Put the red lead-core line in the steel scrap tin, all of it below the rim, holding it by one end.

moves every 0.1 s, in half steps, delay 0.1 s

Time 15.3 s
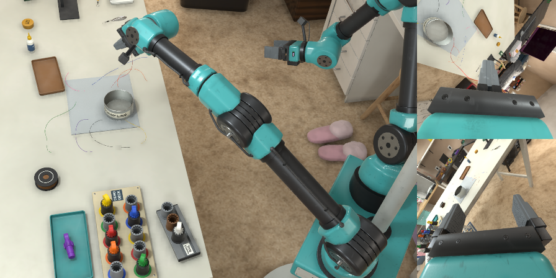C551 R578869646411529534544545578094 L452833601437571532441429539000

hold
hold
hold
hold
hold
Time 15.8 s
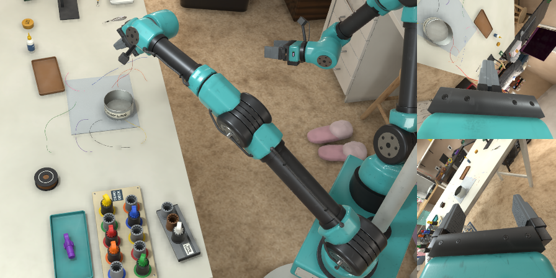C551 R578869646411529534544545578094 L452833601437571532441429539000

hold
hold
hold
hold
hold
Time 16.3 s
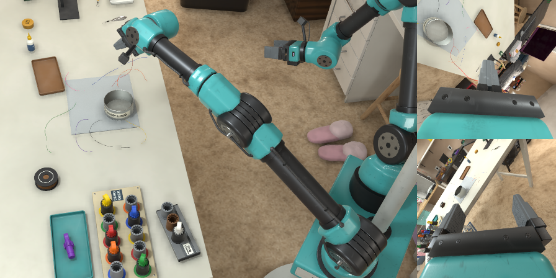C551 R578869646411529534544545578094 L452833601437571532441429539000

hold
hold
L499504502500498500500
L497512500500496497500
L496522499501492496500
